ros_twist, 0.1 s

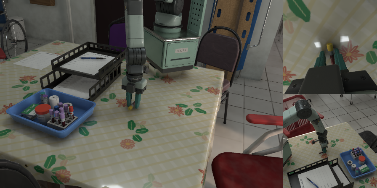R 327 299 768, 1 0 -100, 71 -70 1, 28. Camera 663 1093 1316, -37 -78 -50, -92 40 5

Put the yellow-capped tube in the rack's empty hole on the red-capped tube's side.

twist: {linear: {x: 0.023, y: 0.023, z: 0.008}, angular: {x: -0.48, y: 0.46, z: -0.01}}
gripper: {position: 0.028}
